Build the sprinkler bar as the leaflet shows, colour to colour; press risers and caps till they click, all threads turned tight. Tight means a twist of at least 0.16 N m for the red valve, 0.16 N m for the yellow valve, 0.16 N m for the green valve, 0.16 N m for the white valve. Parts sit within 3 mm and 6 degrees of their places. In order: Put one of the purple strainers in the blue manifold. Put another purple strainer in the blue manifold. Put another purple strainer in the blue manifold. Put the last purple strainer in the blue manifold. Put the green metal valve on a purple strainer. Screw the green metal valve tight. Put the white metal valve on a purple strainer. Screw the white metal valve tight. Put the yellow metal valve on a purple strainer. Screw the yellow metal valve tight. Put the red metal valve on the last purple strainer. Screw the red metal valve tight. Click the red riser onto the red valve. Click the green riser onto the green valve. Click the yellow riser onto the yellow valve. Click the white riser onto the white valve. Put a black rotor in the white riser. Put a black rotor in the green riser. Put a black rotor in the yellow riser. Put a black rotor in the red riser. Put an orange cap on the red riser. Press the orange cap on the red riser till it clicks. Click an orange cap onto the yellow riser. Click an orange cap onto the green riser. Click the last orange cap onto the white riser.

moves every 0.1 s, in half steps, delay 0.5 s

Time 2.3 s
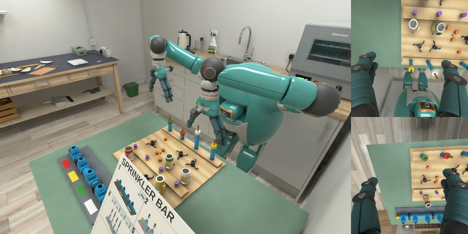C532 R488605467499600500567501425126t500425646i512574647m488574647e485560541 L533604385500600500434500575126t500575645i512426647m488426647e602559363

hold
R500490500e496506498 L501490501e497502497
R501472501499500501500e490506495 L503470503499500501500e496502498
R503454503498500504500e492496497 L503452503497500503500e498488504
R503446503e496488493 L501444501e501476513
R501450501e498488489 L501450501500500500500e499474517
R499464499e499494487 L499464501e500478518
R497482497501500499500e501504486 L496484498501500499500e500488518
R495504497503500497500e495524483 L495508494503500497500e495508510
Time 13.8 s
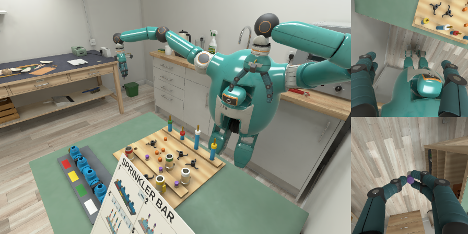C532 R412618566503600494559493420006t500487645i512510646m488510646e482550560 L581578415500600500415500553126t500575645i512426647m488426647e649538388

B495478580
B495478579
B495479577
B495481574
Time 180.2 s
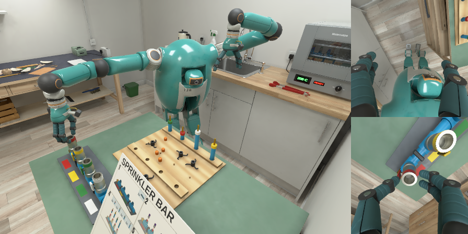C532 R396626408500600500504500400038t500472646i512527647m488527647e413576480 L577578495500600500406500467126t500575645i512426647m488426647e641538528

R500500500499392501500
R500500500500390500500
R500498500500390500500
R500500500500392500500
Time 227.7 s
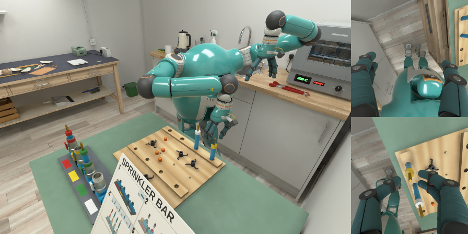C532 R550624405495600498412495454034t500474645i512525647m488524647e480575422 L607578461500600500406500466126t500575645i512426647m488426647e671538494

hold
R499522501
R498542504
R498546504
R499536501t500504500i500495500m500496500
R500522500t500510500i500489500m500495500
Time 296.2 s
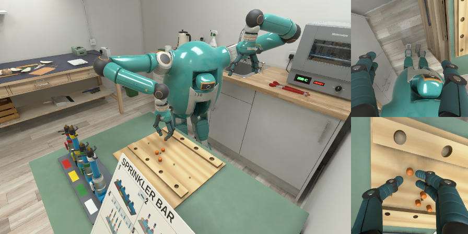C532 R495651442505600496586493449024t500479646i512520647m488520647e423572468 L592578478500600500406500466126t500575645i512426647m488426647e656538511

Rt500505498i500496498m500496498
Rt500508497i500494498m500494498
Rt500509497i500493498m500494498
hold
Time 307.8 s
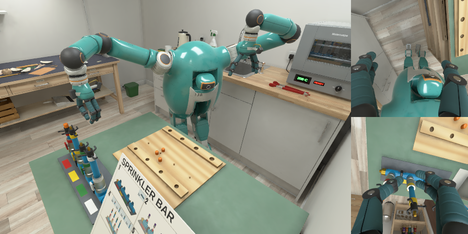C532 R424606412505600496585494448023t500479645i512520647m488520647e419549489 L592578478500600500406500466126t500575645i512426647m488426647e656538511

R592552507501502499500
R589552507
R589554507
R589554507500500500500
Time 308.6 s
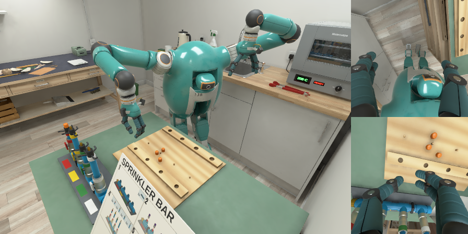C532 R468629416505600496584493446023t500479645i512520647m488519647e420560477 L592578478500600500406500466126t500575645i512426647m488426647e656538511

R532530503e514524480
R516514500
R504508502
hold
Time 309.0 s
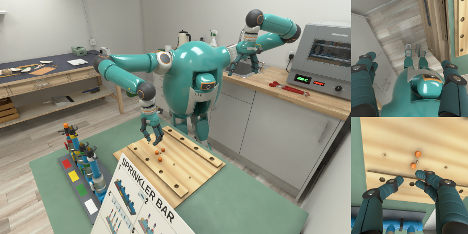C532 R485641417505600496583494445023t500479645i512520647m488519647e425571466 L592578478500600501406500466126t500575645i512426647m488426647e656538511

hold
R509516513
R518532527
R514538519
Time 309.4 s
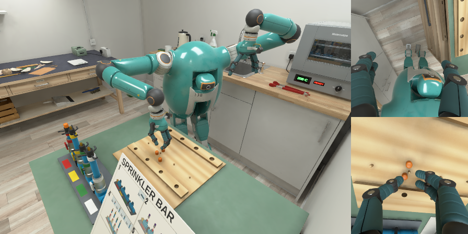C532 R490645418505600496583493445023t500479645i512520647m488519647e427574463 L592578478500600500406500466126t500575645i512426647m488426647e656538511

R507536507t500504500i500495500m500495500
R500524503t500505500i500494500
R500510500t500505500i500494500m500494500
Rt500505500i500495500m500495500
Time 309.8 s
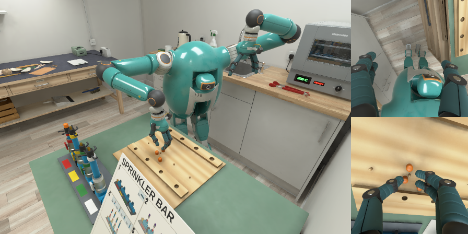C532 R492649421505600496583494445023t500479645i512520647m488519647e427576463 L592578478500600500406500466126t500575645i512426647m488426647e656538511

R500502500t500502499i500498499m500498499
Rt500505498i500495498m500495498
Rt500508497i500493497m500494497
Rt500508497m500494498
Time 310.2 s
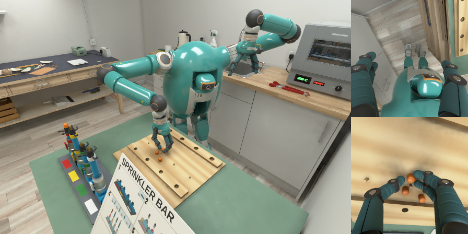C532 R493654422505600496583493445014t500484645i512515647m488515647e427578463 L592578478500600500406500466126t500575645i512426647m488426647e656538511

hold
hold
R486476493
R470454487500502500500
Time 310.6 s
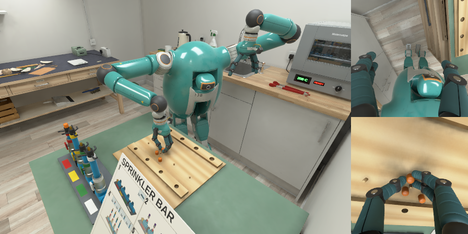C532 R493654422505600496583493445009t500486645i512512646m488512646e427578463 L592578478500600500406500466126t500575645i512426647m488426647e656538511

R449438481500504500500
R432434475500506500500
R424432471500506500500
R421434471500506500500
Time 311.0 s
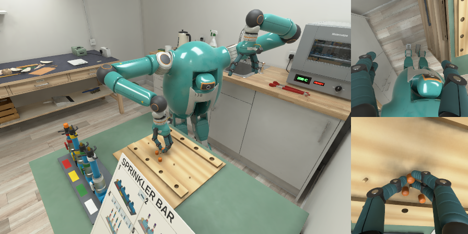C532 R492652421505600496583493445007t500487644i512512646m488511646e427577463 L592578478500600500406500466126t500575645i512426647m488426647e656538511

R420436470500506500500
R420436470500506500500
R418436468500506500500
R418438468500506500500
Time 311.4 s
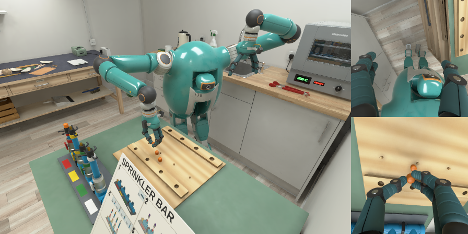C532 R478638416505600496581493442007t500487644i512512646m488511646e422567471 L592578478500600500406500466126t500575645i512426647m488426647e656538511

R417438469500506500500
R418438471501506501500
R420438470501506501500
R421440468499506501500
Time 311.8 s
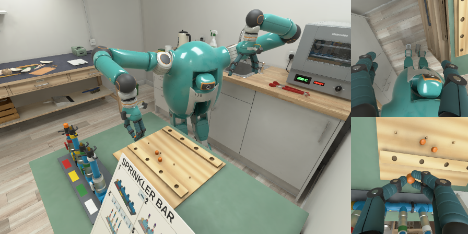C532 R462625410505600496579493439007t500487644i512512646m488511646e421561476 L592578478500600500406500466126t500575645i512426647m488426647e656538511

R418440468499506501500
R418442468499506501500
R423446470499506501500e527508458
R431452473501506501500e538496453
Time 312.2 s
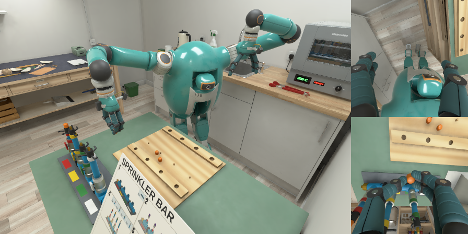C532 R442610402505600496576493435007t500487645i512512646m488511646e421559477 L592578478500600500406500466126t500575645i512426647m488426647e656538511

R447462480501506501500e540490454
R465474485e535496461
R479484492e521496481
hold
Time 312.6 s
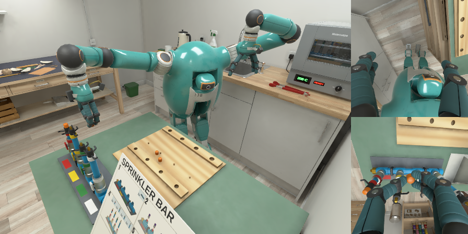C532 R424597395505600495572493431007t500487644i512512646m488511646e425561469 L592578478500600500406500466126t500575645i512426647m488426647e656538511

hold
hold
R487512501499500501500
R476524503
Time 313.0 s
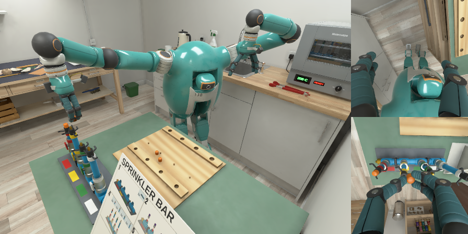C532 R416590391505600495571493430007t500487645i512512646m488511646e431560462 L592577478500600500406500466126t500575645i512426647m488426647e656538511

R477526504499500501500
R486520502
R494514500
R499510499
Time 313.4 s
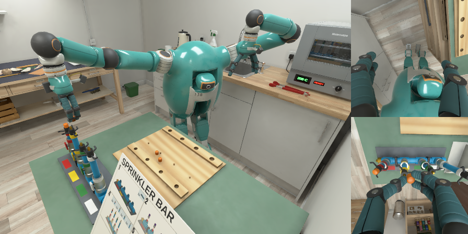C532 R415591391504600495571493430007t500487644i512512646m488511646e432559461 L592578478500600500406500466126t500575645i512426647m488426647e656538511

R499508499
R499508499
R499510499
R500508500
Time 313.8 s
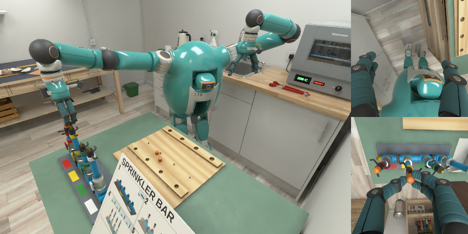C532 R411596392504600494571493430007t500487644i512512646m488511646e430562463 L592578478500600500406500466126t500575645i512426647m488426647e656538511

R501504501
R500502500
hold
hold
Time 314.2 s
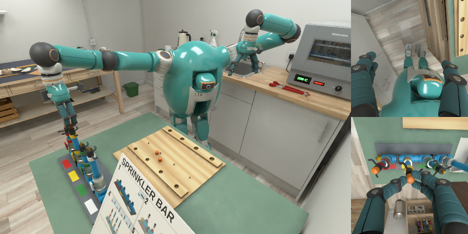C532 R411598391504600494571493430007t500487644i512512646m488511646e430562463 L592578478500600500406500466126t500575645i512426647m488426647e656538511

Rt500505499i500496499m500496499
R500502500t500502500i500498500m500499500
Rt500499500i500501500m500501500
Rt500498500i500502500m500502500
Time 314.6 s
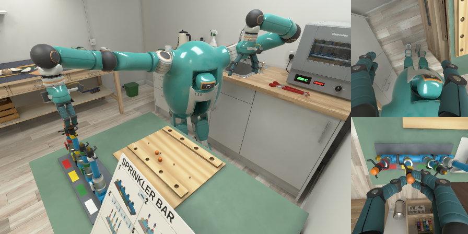C532 R411599392504600494571493430007t500487644i512512646m488511646e429563463 L592578478500600500406500466126t500575645i512426647m488426647e656538511

Rt500497499i500503499m500503499
R500498500m500503500
R500482500497500497500i500502500m500502500
R501468499496500496500t500499500i500502500m500502500
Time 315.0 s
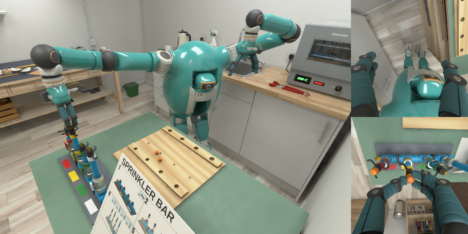C532 R411599392504600494571493430009t500486645i512512647m488512646e429563463 L592578478500600500406500466126t500575645i512426647m488426647e656538511

R515472487496500496500t500498501i500502501m500502501
R528488475497500497500
R521502481499500499500
R507508493i500501500m500501500
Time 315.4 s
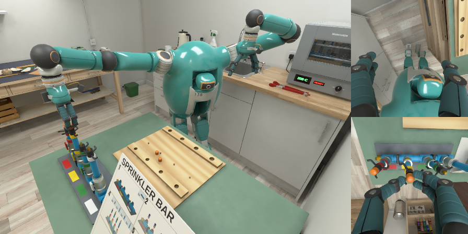C532 R411598391505600494571492430014t500484644i512515646m488515646e429562463 L592578478500600500406500466126t500575645i512426647m488426647e656538511

R500514500
R499520501
R499526499
R500534497t500496502
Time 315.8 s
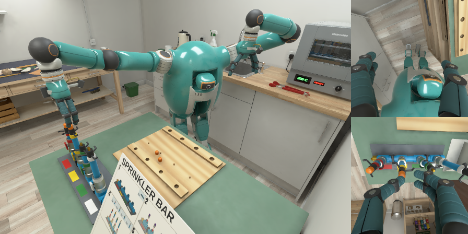C532 R415594388507599492571489430017t500482645i512517647m488517647e432561460 L592578478500600500406500466126t500575645i512426647m488426647e656538511

R499538496t500492504
R495538497t500488505
R491530502t500483507
R488520505t500479508
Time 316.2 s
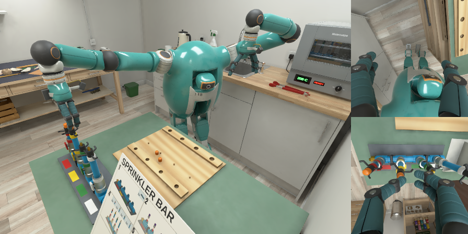C532 R415597388507599491570489430013t500488643i512517647m488517647e431562461 L592578478500600500406500466126t500575645i512426647m488426647e656538511

Rt500476508
Rt500474508
R484516506t500472508
R484502506t500470508
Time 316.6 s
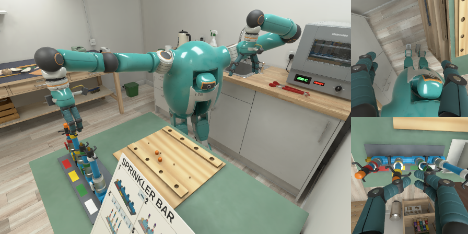C532 R417601387507599491571488430006t500494640i512517647m488517647e430564462 L593578478500600501406500466126t500575645i512426647m488426647e656538511

R483486507t500469507
R480472510t500469505
R478466514t500472504
R469480525t500475503
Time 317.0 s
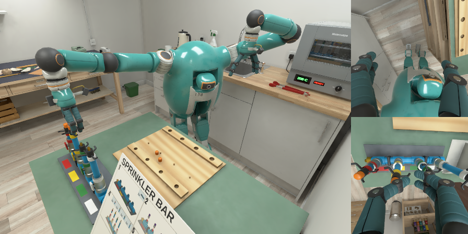C532 R417600387507599491571488431009t500492642i512517647m488517647e430564462 L593578478500600501406500466126t500575645i512426647m488426647e656538511

R467502529t500489501
R479522519t500514498
R494532505t500503498i500496500m500496500
R500528500t500499497i500495500m500495500
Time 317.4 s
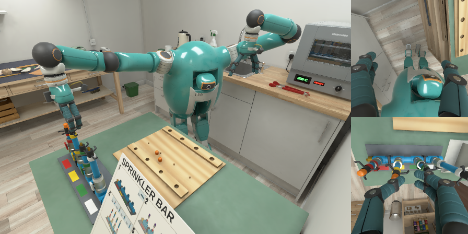C532 R415595388507599491570489430028t500472648i512517647m488517647e432562460 L593578477500600500406500467126t500575645i512426647m488426647e656538511

R501516499t500503498i500495500m500495500
Rt500515499i500496500m500496500
Rt500513499i500498500m500498500
Rt500514499
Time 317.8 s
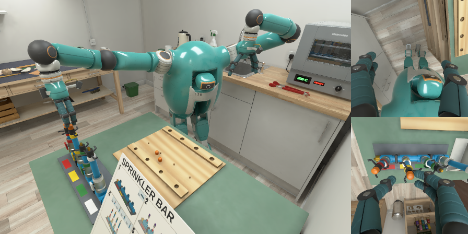C532 R410598392507599491570489430031t500468648i512517647m488517647e428563465 L592578478500600500406500467126t500575645i512426647m488426647e656538511

Rt500503499i500498499m500498499
R499496501t500503498i500496498m500495498
R499492501t500505497i500493497m500492497
Rt500508497i500491497m500491497
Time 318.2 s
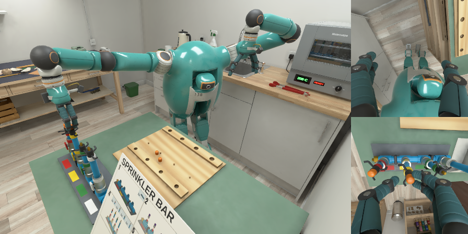C532 R411600392507599491570489430019t500476646i512512647m488512647e427563466 L592578478500600500406500466126t500575645i512426647m488426647e656538511

Rm500492497
Rt500506498i500491497m500491497
hold
hold
